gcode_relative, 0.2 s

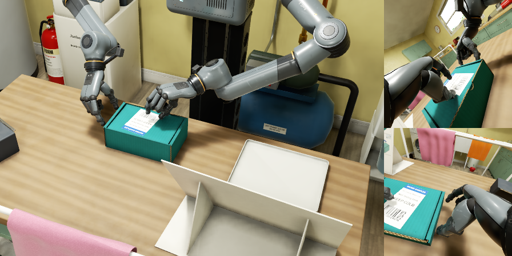R 534 -159 73, 1 43 -90, 99 -11 -4, 47, tips 17 3 123, 27 89 125, 6 44 75, -13 40 67. L 506 -5 102, 37 -37 -85, -61 60 -52, 15, tips 17 -24 123, 26 -69 125, 6 -44 75, -13 -40 67. Base. Camera 1551 480 1001, -73 -26 -64, -36 93 3

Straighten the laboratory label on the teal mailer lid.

T1 G91 G1 X-0.3 Y4.0 Z-2.0 A0.0 B0.0 C0.0 S46.8
T2 G91 G1 X0.3 Y-0.1 Z-3.3 A0.0 B0.0 C0.0 S16.9
